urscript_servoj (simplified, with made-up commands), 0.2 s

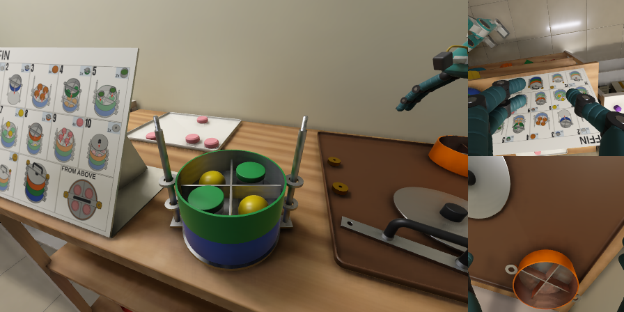R joints 81 81 -84 72 101 -77 8, 495 -508 123, -1 -3 -100, 100 -1 -1, 126, tips 0 -93 134, 12 92 135, -12 92 135. L joints 132 84 -114 85 -62 92 70, 461 398 349, 0 -1 -100, 64 77 0, 49, tips 0 34 146, 12 -32 147, -12 -33 146. Torso joints 479. Base. Head -9 30. Camera 197 -15 258, 85 -14 -50, -16 -99 0
right: servoj([1.4170, 1.4167, -1.4576, 1.2604, 1.7628, -1.3413, 0.1449])
right: rq_move(0)
right: set_thumb([0.000, -0.093, 0.134])
right: set_index([0.012, 0.092, 0.135])
right: set_middle([-0.012, 0.092, 0.135])
left: servoj([2.3113, 1.4729, -1.9935, 1.4907, -1.0763, 1.6098, 1.2295])
left: rq_move(156)
left: set_thumb([0.000, 0.034, 0.146])
left: set_index([0.012, -0.032, 0.147])
left: set_middle([-0.012, -0.033, 0.146])
set_torso([0.479])
set_base([0.000, 0.000, 0.0000])
set_head([-0.1650, 0.5248])

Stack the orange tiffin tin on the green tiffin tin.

right: servoj([1.3674, 1.4169, -1.4386, 1.1195, 1.7774, -1.3399, -0.0478])
right: set_index([0.012, 0.092, 0.134])
right: set_middle([-0.012, 0.092, 0.134])
left: servoj([2.3101, 1.4714, -1.9936, 1.4888, -1.0760, 1.6094, 1.2283])
left: rq_move(155)
left: set_index([0.012, -0.033, 0.147])
set_base([0.000, 0.000, -0.0002])
set_head([-0.1631, 0.5248])
